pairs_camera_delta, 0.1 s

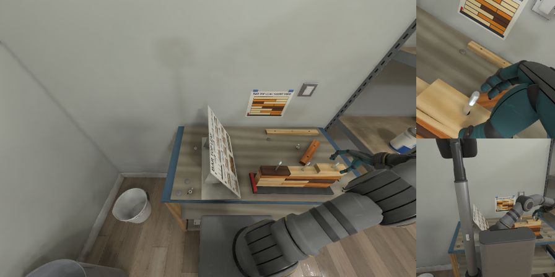R 558 112 597, -34 63 70, 1 -74 67, 55, tips 13 5 105, 18 73 105, 3 73 105. Base. Head 0 47. Camera 713, 0 -68 -73

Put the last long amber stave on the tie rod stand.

position x=-26 y=-42 z=-24 grip=+1 thumb thumb_x=+0 thumb_y=+0 thumb_z=+0 index index_x=+0 index_y=+1 index_z=+0 middle middle_x=+0 middle_y=+0 middle_z=+0 | base forward=+0 left=+0 turn_left=+0.0
